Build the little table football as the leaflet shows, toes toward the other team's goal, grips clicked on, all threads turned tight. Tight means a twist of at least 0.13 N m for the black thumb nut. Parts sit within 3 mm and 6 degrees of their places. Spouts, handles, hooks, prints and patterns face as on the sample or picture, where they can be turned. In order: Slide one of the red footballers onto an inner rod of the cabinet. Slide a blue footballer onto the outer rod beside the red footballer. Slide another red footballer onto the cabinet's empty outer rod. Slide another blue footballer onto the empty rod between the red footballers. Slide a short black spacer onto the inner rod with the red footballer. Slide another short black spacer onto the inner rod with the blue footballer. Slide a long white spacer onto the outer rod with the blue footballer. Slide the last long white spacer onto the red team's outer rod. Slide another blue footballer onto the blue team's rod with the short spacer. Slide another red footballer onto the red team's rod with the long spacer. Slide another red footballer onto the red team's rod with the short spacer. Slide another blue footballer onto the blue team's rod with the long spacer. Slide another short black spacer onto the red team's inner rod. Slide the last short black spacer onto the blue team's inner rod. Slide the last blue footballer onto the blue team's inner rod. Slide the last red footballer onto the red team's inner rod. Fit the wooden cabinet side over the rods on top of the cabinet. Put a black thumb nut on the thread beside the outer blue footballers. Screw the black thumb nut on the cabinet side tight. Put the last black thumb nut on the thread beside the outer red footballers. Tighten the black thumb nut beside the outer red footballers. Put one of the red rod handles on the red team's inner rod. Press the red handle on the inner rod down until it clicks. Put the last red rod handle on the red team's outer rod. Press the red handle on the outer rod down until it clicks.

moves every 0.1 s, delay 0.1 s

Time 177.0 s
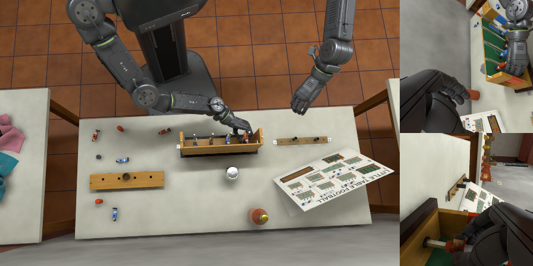C577 R543805311521563425598487516012t513526605i518550606m503551606r490546602l477554592e448738339 L583739330521594473579500562050t512492604i517429605m504429605r490429602l477427592e592676425

Rt501514495i499491497m500496498l500499500
Rt501513496
Ri499490496m500495498r500498500
Rl500499500
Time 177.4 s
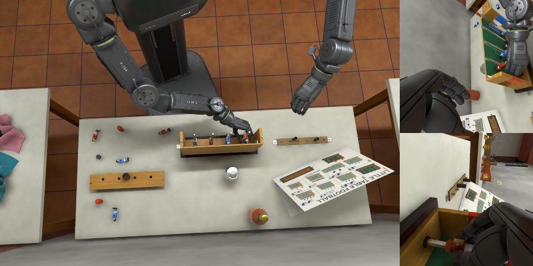C577 R543805311521563425598487516010t513528604i518550606m503551605r490545602l477553592e448738339 L583739330521594474579500562050t512492604i517429605m504429605r490429602l477427592e592676425

hold
hold
R498499500501500500500t501507498i500495498m500498499
R498499500502499500500t500501500i501500500m500501500r500501500e498501501
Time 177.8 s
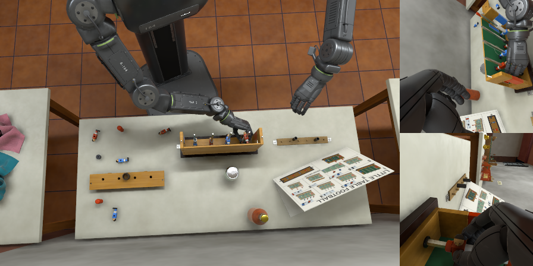C577 R543805311520563425598487516010t513527604i517550606m503550605r490544603l477553592e448738339 L583739330521594473579500562050t512492604i517429605m504429605r490429602l477427592e592676425

Rt500499500i500501500l500501500e498502501
Rt500498500i500501500m500502500r500502500l500503500
R499499500501500500500t500498500i499502500m500502500r500503500l500503500
R499498501t500497500i500503500m500503500r500504500l500504500
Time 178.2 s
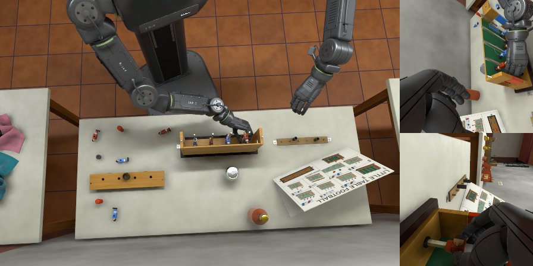C577 R543805311521564426598487516014t513526604i517552606m503552605r490545603l477555592e447739339 L583739330521594473579500562050t512492604i517429605m504429605r490429602l477427592e592676425

R498495506499500499500t500492500i500510500m500508500r500510500l500508500
R498491513498500499500t500487500i500514499m500513500r500519500l499511500e494505504
R498485521t500485500i500516499m500515500r500522499l500516499
R498481526l500511499
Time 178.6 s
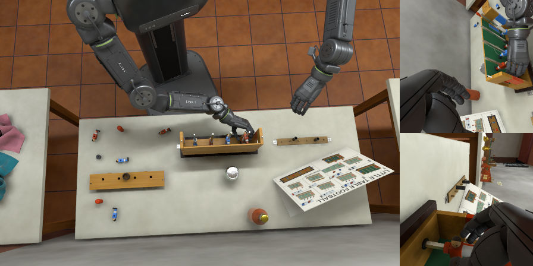C577 R542803314521563426598487516039t513514605i517565605m503565605r490564603l476567592e445740339 L583739330521594474579500562050t512492604i517429605m504429605r490429602l477427592e592676425

R498481525
R497485520t500498500i500501500r500502500l500501500
R498491512
hold
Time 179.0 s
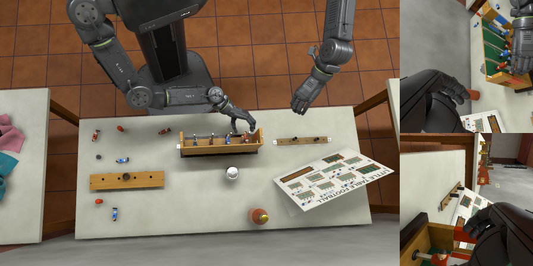C577 R542798321521563425598487516050t512508604i517571605m503570605r490571602l477573591e443741339 L583739330521594473579500562050t512492604i517429605m504429605r490429602l477427592e592676425

hold
hold
R499490508501502501500t500503500i500497500m500497500r500497500l500496500
R499480517504503503500t500504500i500498500m500499500r500496500
R497467528508502507500t501508500i500495500m500498500
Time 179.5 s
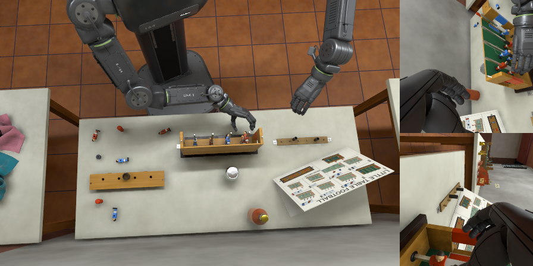C577 R542797322521563425598487516049t512508605i517570605m503570605r490571602l477572592e442741339 L583739330521594474579500562050t512492604i517429605m504429605r490429602l477427592e592676425

R494459534512497511500t500501500i500499500l500499500e500488481
R490459533513491514500t500505500i500497500m500497500
R485464529513486515500t500499500i501500500m500498500
R480471521512483515500t500499500
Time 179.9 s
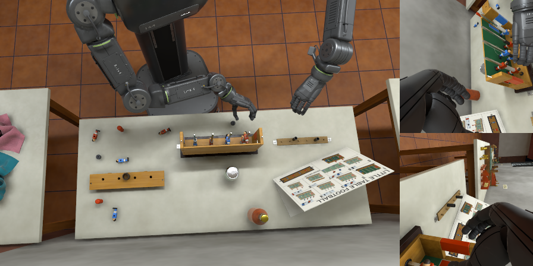C577 R540785333514574435598497518040t513514605i517566605m503567605r490567602l477569592e441737332 L583739330521594473579500562050t512492604i517429605m504429605r490429602l477427592e592676425

R477477515510481514500i500501500
R474482510508480513500
R471487506507479513500
R468491503506478513500
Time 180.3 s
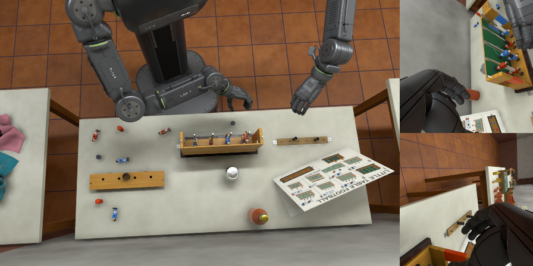C577 R534778338514582445593508536041t513512605i518567605m503566605r490567602l477569592e438731324 L583739330521594473579500562050t512492604i517429605m504429605r490429602l477427592e592676425

R465495501505478512500
R462498499504478512500
R460500497503477511500
R458502496502477510500
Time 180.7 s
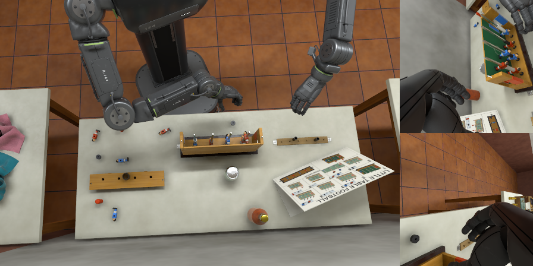C577 R522776339515588454577518561042t513512605i517567605m503566605r490567602l477569592e430719313 L583739330521594473579500562050t512492604i517429605m504429605r490429602l477427592e592676425

R456505494502477510500
R454507493501477509500e478470482
R452509492501476509500
R450511491501476508500
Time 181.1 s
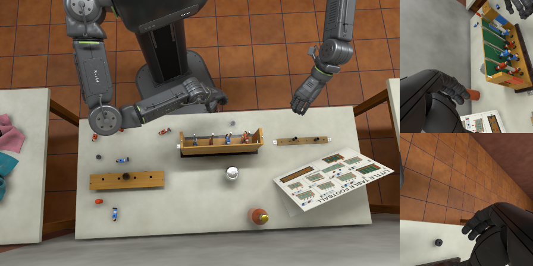C577 R509778338517590459559524577042t513512605i517567605m503566605r490567602l477569592e424712308 L583739330521594473579500562050t512492604i517429605m504429605r490429602l477427592e592676425

R449513490500476508500
R447516489500476507500
R446518488500475507500
R444520487500475506500
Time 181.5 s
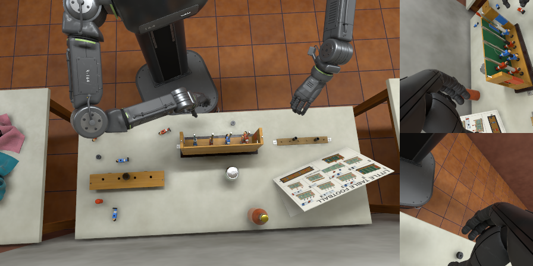C577 R491782335520591465530528591042t513512605i517567605m503566605r490567602l477569592e414703304 L583739330521594473579500562050t512492604i517429605m504429605r490429602l477427592e592677425

R444521487500475505500
R443524486500475505500
R444526486501475504500
R445528485501475504500
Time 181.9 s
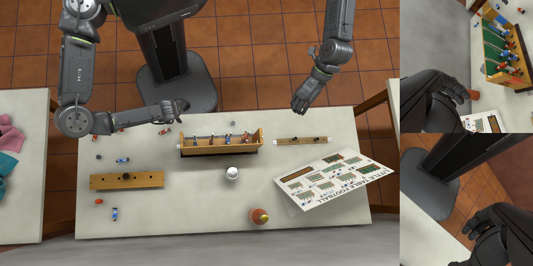C577 R473790331524593472501529596042t513512605i517567605m503566605r490567602l477569592e404701305 L583739330521594473579500562050t512492604i517429605m504429605r490429602l477427592e592677425

R448530486502475504500
R453533486503475504500e491507505
R460534488505476503500e499510504
R473530490505480502500
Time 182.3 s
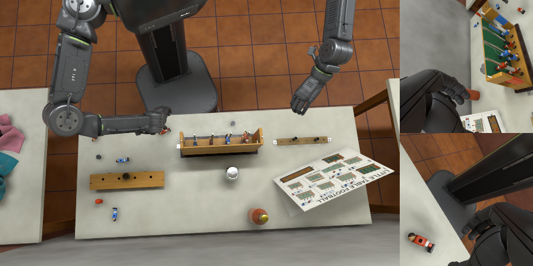C577 R458798327527594480476527593042t513512605i517567605m503566605r490567602l477569592e400702306 L583739330521594473579500562050t512492604i517429605m504429605r490429602l477427592e592676425

R485525493504485502500
R494515496502491501500
hold
hold
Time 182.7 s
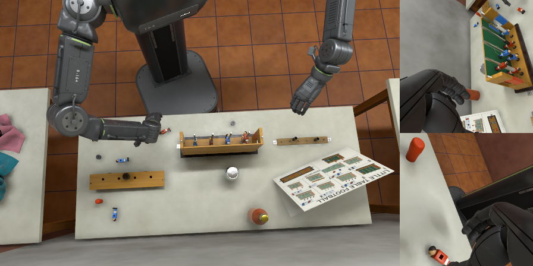C577 R452808324528596491457521588042t513512605i517567605m503566605r490567602l477569592e402707307 L583739330521594474579500562050t512492604i517429605m504429605r490429602l477427592e592676425

hold
R499500501500500500500
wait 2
R502509498t500505500i500495500m500495500r500495500l500494500
R505519497
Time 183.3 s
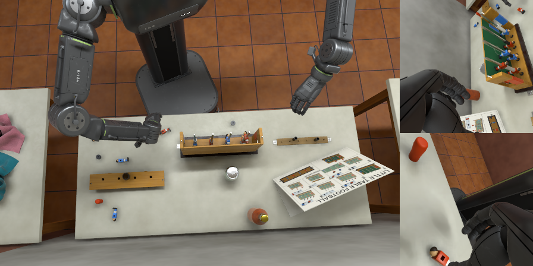C577 R451808324528596491456521588041t513512605i517567605m503566605r490567602l477569592e402707308 L583739330521594474579500562050t512492604i517429605m504429605r490429602l477427592e592676425

R508528496501500500500t500505500i500495500m500495500r500495500l500494500
R508530497t500504500i500496500m500495500r500495500l500494500
R507527498t500504500i500496500m500495500r500495500l500495500
R505521499t500504500i500496500m500495500r500495500l500495500
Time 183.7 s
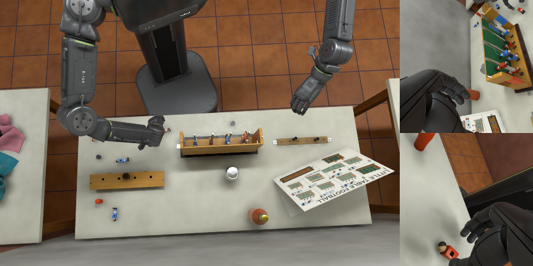C577 R454817323528596492456519588029t513518605i517560605m503559605r490560602l477560592e408714310 L583739330521594474579500562050t512492604i517429605m504429605r490429602l477427592e592676425

R503513499t500505500i500496500m500495500r500495500l500495500
Rt500505500i500496500m500495500r500495500l500495500
Rt500505500i500496500m500495500r500495500l500495500
Rt500505500i500496500m500495500r500495500l500495500
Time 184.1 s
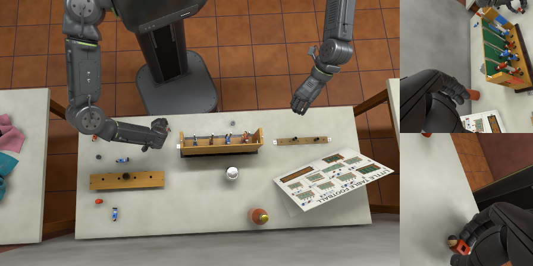C577 R455821322528596492456520588019t513523605i517556605m503554605r490555602l477555592e410717311 L583739330521594473579500562050t512492604i517429605m504429605r490429602l477427592e592676425

R499499501t500505500i500496500m500495500r500495500l500495500
Rt500505500i500496500m500494500r500495500l500495500
Rt499500499i500495500m500500499r500495500l500495500
Rt500509497i500497499m501498498l500498500
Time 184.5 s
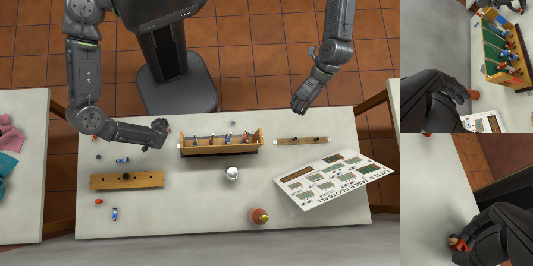C577 R455821322528596492456520588012t513526605i517552605m503549606r490548602l477548592e410717311 L583739330521594474579500562050t512492604i517429605m504429605r490429602l477427592e592676425

Rt501517494i500495497m501496497
Rt502522492i500493497m501494498
Rt502519493i500491497m500493498
Ri499490497m500492497
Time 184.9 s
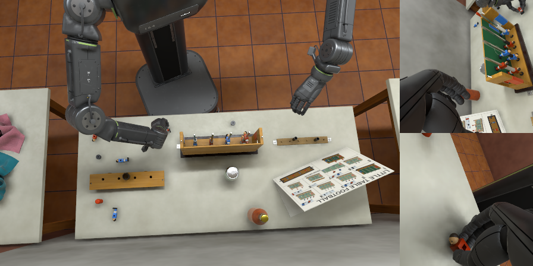C577 R455821322528596492456520588009t513529604i518552605m504550606r490546602l477547592e410717311 L583739330521594474579500562050t512492604i517429605m504429605r490429602l477427592e592676425

R499497500i499489496
R499492500
R501482502499504500500e495485493
R503471506499511498500
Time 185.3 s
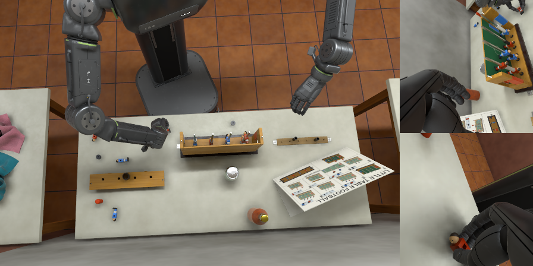C577 R455820322528596492456520588009t513529604i517552605m503550606r490545602l477547592e409716311 L583739330521594474579500562050t512492604i517429605m504429605r490429602l477427592e592676425

R507465510498519497500
R510464514499523497500
R514466515499525497500
R517468515499525497500
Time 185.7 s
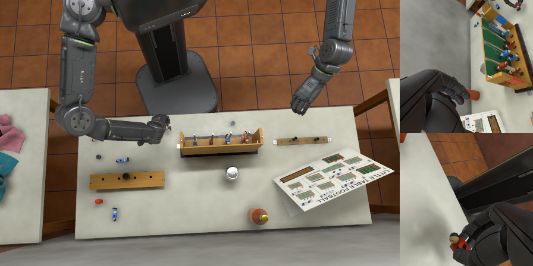C577 R458809325528595484476523594009t513529604i517552605m503550606r490545602l477547592e402708308 L583739330521594474579500562050t512492604i517429605m504429605r490429602l477427592e592676425

R520469513499525498500e494484495
R522469512499525498500
R523469509499525499500
R524469508499525499500
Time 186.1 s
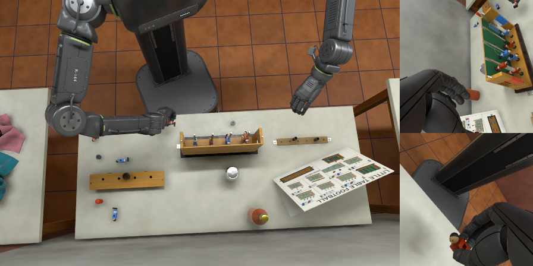C577 R464800328525594476500524597009t513529604i517552605m503550606r490545602l477547592e401704307 L583739330521594474579500562050t512492604i517429605m504429605r490429602l477427592e592676425

R525469505500525499500
R526468503500525499500
R526468501500525499500
R527468499500525500500
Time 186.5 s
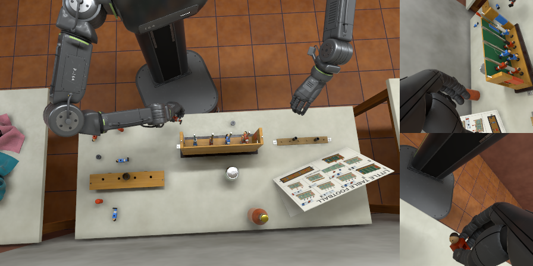C577 R473788330516594469531525592009t513529604i517552605m503550606r490545602l477547592e401701306 L583739330521594474579500562050t512492604i517429605m504429605r490429602l477427592e592676425

R528468496500525500500
R529468493500525500500t501516494m501491496
R530468491500525499500
R530468488500526499500
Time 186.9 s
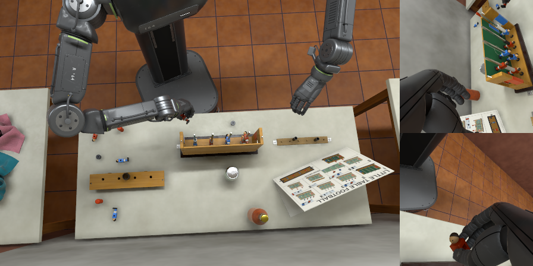C577 R482778328507594465555525579009t513529604i517552605m503550606r490545602l477547592e404700305 L583739330521594474579500562050t512492604i517429605m504429605r490429602l477427592e592676425

R530468486500526499500
R530468484501525499500
R531469482501525499500
R531470480501525499500
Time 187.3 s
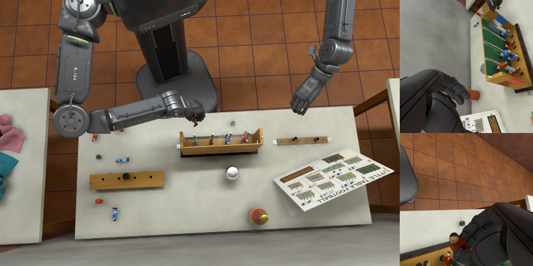C577 R492767324497594465576525560009t513529604i517552605m504550606r490545602l477547592e410699303 L583739330521594474579500562050t512492604i517429605m504429605r490429602l477427592e592676425

R530472478501525499500e524491496
R529475476502525499500
R528480475502525498500
R526488475503525498500
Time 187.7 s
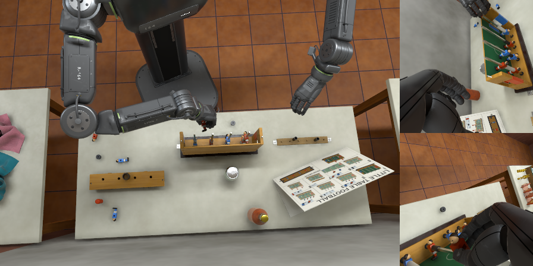C577 R502759316488594470590523536009t513529604i517552605m504550606r490545602l477547592e417696302 L583739330521594474579500562050t512492604i517429605m504429605r490429602l477427592e592676425

R521497479502522498500
R514506485502518498500
R507509492501512498500
R502507496
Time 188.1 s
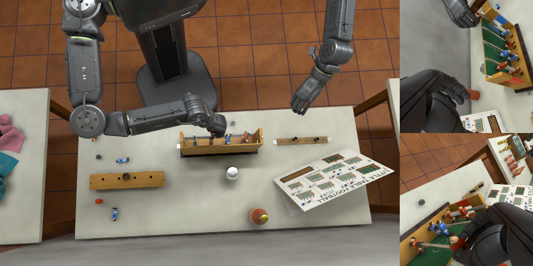C577 R509758310483596476597521514009t513529604i517552605m504550606r490545602l477547592e422698303 L583739330521594474579500562050t512492604i517429605m504429605r490429602l477427592e592676425

hold
hold
hold
R499500501
R498502501499500498500
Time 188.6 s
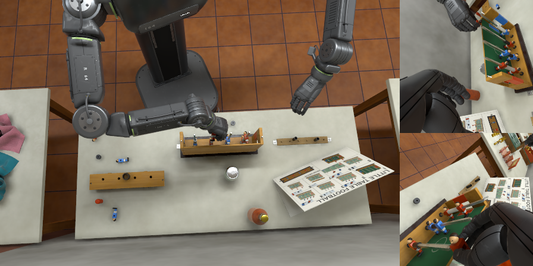C577 R510759309483596477597520510009t513529604i517552605m504550606r490545602l477547592e422699303 L583739330521594473579500562050t512492604i517429605m504429605r490429602l477427592e592676425

R497505501498499497500
R496506500498499497500
R496507500498499497500
R497506500
